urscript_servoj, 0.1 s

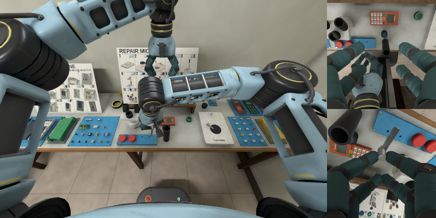R joints 99 14 -94 111 -97 81 165, 390 55 969, 24 10 -97, -40 92 0, 6, tips 19 -10 131, 19 12 131, -19 6 130, -19 -5 130. L joints 115 8 -91 65 -68 103 -30, 494 6 1135, 0 0 -100, 0 -100 0, 45, tips 19 31 131, 19 -30 131, -19 -30 131, -19 30 131. Torso joints 675. Base. Head 0 50. Camera 131 1 1371, 64 0 -77, 0 -100 0
servoj([1.7268, 0.2405, -1.6378, 1.9331, -1.6934, 1.4139, 2.8760]) # right
rq_move(240) # right
set_thumb([0.019, -0.010, 0.131]) # right
set_index([0.019, 0.012, 0.131]) # right
set_middle([-0.019, 0.006, 0.130]) # right
set_ring([-0.019, -0.005, 0.130]) # right
servoj([2.0083, 0.1358, -1.5798, 1.1377, -1.1932, 1.7936, -0.5275]) # left
rq_move(153) # left
set_thumb([0.019, 0.031, 0.131]) # left
set_index([0.019, -0.030, 0.131]) # left
set_middle([-0.019, -0.030, 0.131]) # left
set_ring([-0.019, 0.030, 0.131]) # left
set_torso([0.675])
set_base([0.000, 0.000, 0.0000])
set_head([-0.0013, 0.8716])

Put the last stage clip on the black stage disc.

servoj([1.7440, 0.4421, -1.6070, 2.1722, -1.6688, 1.4817, 3.0093]) # right
rq_move(255) # right
set_thumb([0.019, -0.001, 0.126]) # right
set_index([0.019, -0.003, 0.124]) # right
set_middle([-0.019, -0.008, 0.123]) # right
set_ring([-0.019, 0.008, 0.123]) # right
servoj([2.0137, 0.1300, -1.5773, 1.1250, -1.1910, 1.8016, -0.5327]) # left
set_index([0.019, -0.031, 0.131]) # left
set_middle([-0.019, -0.031, 0.131]) # left
set_ring([-0.019, 0.031, 0.131]) # left
set_torso([0.672])
set_head([-0.0033, 0.8710])
